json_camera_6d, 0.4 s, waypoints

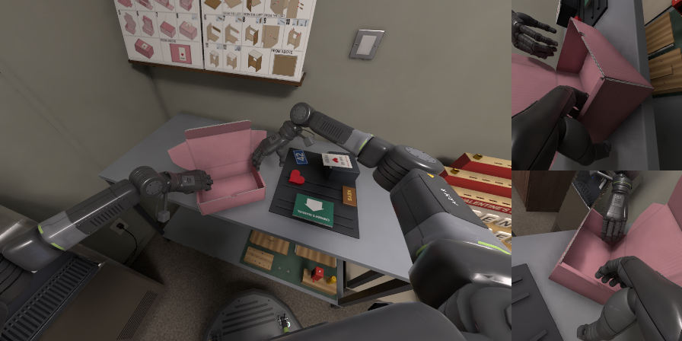R 53 -18 666, -1 68 73, -98 14 -15, 80, tips 15 -1 124, 21 94 126, 4 94 126, -13 95 122, -28 95 107. L -223 75 673, -15 27 95, -95 22 -21, 41, tips 15 -19 124, 21 -75 125, 4 -75 125, -13 -75 121, -28 -77 109. Base. Head -12 44. Camera 1381, 1 -68 -73
{"right": {"position": [0.053, -0.018, 0.666], "rotation": [0.207, 0.715, -0.668, -0.978, 0.144, -0.150], "gripper": 0.080, "thumb": [0.015, -0.001, 0.124], "index": [0.021, 0.094, 0.126], "middle": [0.004, 0.094, 0.126], "ring": [-0.013, 0.095, 0.122], "little": [-0.028, 0.095, 0.107]}, "left": {"position": [-0.223, 0.075, 0.673], "rotation": [0.265, 0.937, -0.226, -0.952, 0.218, -0.215], "gripper": 0.041, "thumb": [0.015, -0.019, 0.124], "index": [0.021, -0.075, 0.125], "middle": [0.004, -0.075, 0.125], "ring": [-0.013, -0.075, 0.121], "little": [-0.028, -0.077, 0.109]}, "base": [0.000, 0.000, 0.000], "head": [-0.208, 0.777]}

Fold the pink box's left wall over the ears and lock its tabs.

{"right": {"position": [0.057, -0.005, 0.681], "rotation": [0.226, 0.710, -0.667, -0.974, 0.163, -0.158], "gripper": 0.080, "thumb": [0.015, -0.001, 0.124], "index": [0.021, 0.094, 0.126], "middle": [0.004, 0.094, 0.126], "ring": [-0.013, 0.095, 0.122], "little": [-0.028, 0.095, 0.107]}, "left": {"position": [-0.223, 0.075, 0.673], "rotation": [0.266, 0.937, -0.226, -0.952, 0.219, -0.214], "gripper": 0.041, "thumb": [0.015, -0.019, 0.124], "index": [0.021, -0.075, 0.125], "middle": [0.004, -0.075, 0.125], "ring": [-0.013, -0.075, 0.121], "little": [-0.028, -0.077, 0.109]}, "base": [0.000, 0.000, 0.000], "head": [-0.208, 0.776]}
